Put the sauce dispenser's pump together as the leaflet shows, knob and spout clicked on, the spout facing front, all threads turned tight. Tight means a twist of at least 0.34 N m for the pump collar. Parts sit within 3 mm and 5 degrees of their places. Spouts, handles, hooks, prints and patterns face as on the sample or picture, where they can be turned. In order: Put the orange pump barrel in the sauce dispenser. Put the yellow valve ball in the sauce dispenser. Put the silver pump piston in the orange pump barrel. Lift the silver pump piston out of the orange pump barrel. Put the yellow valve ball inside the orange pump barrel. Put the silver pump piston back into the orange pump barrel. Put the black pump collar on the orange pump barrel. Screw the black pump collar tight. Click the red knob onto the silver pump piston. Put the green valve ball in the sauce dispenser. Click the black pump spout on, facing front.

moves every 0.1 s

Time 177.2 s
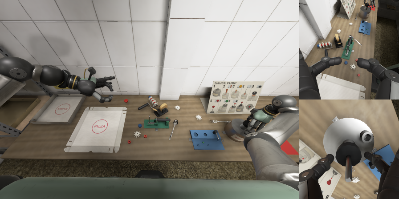C549 R672659330499600499446499416065t500457644i523601630m500541647r477603629e612606278 L456591338580558517521500402029t500525629i523399630m500478631r477397629e361568262

Rt500502501m500498500
Rt500505501m500495500
Rt500505500m500495500
Rt500505500m500495500
Rt500505500m500495500
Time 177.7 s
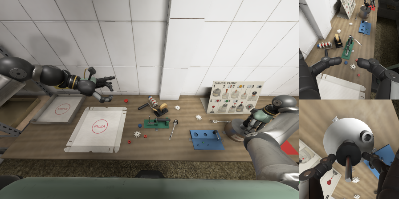C549 R672660330499600499446499416055t500462645i523601630m500535647r477603629e612606278 L456591338580558517521500402029t500525629i523399630m500478631r477397629e361568262

Rt500505500m500495500
Rt500505500m500495500
Rt500504499i500501499m500493499
Rt500515497i500498501m500478494r500496503
Rt500524493i500495504m500464486r500494505
R499498498500502500500t500527491i500494505m500460483r500494505
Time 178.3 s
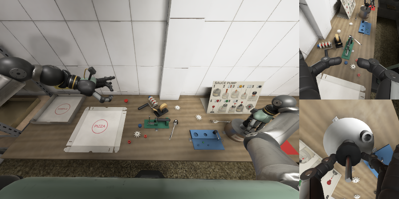C549 R672660330499600499446499416048t500466645i523597634m500531646r477599632e612606278 L456591337580558517521500402029t500525629i523399630m500478631r477397629e361568262

R499498498500511500500t500528491i500495504m500460483r500494505
R500498498500523500500t500528491i500496503r500494505
R500498498500536500500r500493505
R499498498500547500500i500497502r500493505
